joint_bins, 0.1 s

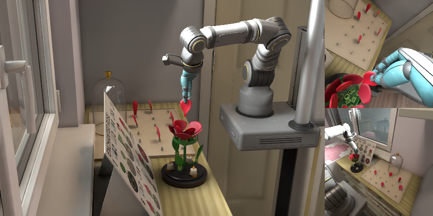R joints -90 42 -75 80 20 98 120, 385 239 249, 8 22 -97, -21 -95 -23, 0, tips 13 35 104, 17 45 105, 4 45 105. Torso joints 587. Base. Camera 626 1455 711, -13 -92 -37, -99 13 1

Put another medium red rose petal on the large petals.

128 130 130 131 130 124 130 0 128 128 128 128 128 128 128 128 128 128 128 128 128
